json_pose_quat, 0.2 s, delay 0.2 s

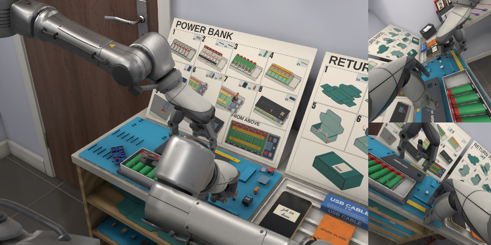R 554 -166 37, 6 6 -100, 100 2 7, 3, tips 17 37 122, 19 64 124, 7 47 80, -11 44 71. L 645 -49 82, 0 0 -100, -31 95 0, 47, tips 11 -7 134, 17 -94 136, 7 -47 80, -11 -43 71. Base. Camera 65 -489 604, 66 53 -53, 63 -78 0
{"right": {"position": [0.554, -0.166, 0.037], "rotation": [0.004, 0.700, 0.713, 0.042], "gripper": 0.003, "thumb": [0.017, 0.037, 0.122], "index": [0.019, 0.064, 0.124], "middle": [0.007, 0.047, 0.080], "ring": [-0.011, 0.044, 0.071]}, "left": {"position": [0.645, -0.049, 0.082], "rotation": [0.000, -0.156, 0.988, 0.000], "gripper": 0.047, "thumb": [0.011, -0.007, 0.134], "index": [0.017, -0.094, 0.136], "middle": [0.007, -0.047, 0.080], "ring": [-0.011, -0.043, 0.071]}, "base": [0.000, 0.000, 0.000]}

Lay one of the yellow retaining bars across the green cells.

{"right": {"position": [0.553, -0.165, 0.021], "rotation": [0.003, 0.703, 0.709, 0.042], "thumb": [0.018, 0.036, 0.122], "middle": [0.007, 0.048, 0.080]}}
